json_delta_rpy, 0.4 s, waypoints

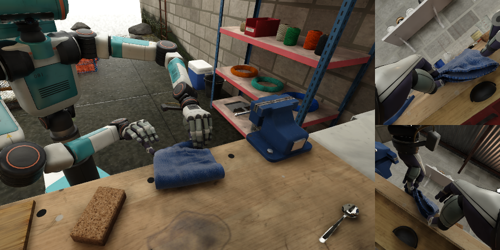R 574 23 151, 92 -28 -26, 26 -2 97, 50, tips 15 15 122, 21 80 123, 4 80 122, -12 81 119, -28 82 106. L 698 78 176, 52 -48 -71, -52 48 -71, 2, tips 21 -43 123, 22 -62 123, 10 -59 125, -13 -49 119, -28 -51 106. Camera 915 -317 566, -44 69 -58, 84 55 2

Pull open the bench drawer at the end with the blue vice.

{"right": {"position": {"x": 16.3, "y": 25.0, "z": -46.0}, "rotation": {"roll": -4.4, "pitch": -23.6, "yaw": -10.8}, "thumb": {"thumb_x": 0.1, "thumb_y": 0.2, "thumb_z": 0.0}, "index": {"index_x": 0.0, "index_y": 0.2, "index_z": 0.0}, "middle": {"middle_x": 0.0, "middle_y": -0.4, "middle_z": 0.0}, "ring": {"ring_x": 0.0, "ring_y": -0.3, "ring_z": 0.0}, "little": {"little_x": 0.1, "little_y": 0.3, "little_z": 0.4}}, "left": {"position": {"x": 0.9, "y": 0.1, "z": -0.8}, "grip": 0.00, "thumb": {"thumb_x": 1.3, "thumb_y": -40.4, "thumb_z": -27.0}, "index": {"index_x": -2.6, "index_y": 27.0, "index_z": -10.0}, "middle": {"middle_x": -4.6, "middle_y": 18.3, "middle_z": -9.2}, "ring": {"ring_x": 0.0, "ring_y": 0.1, "ring_z": 0.0}, "little": {"little_x": 0.0, "little_y": -0.5, "little_z": -0.3}}}
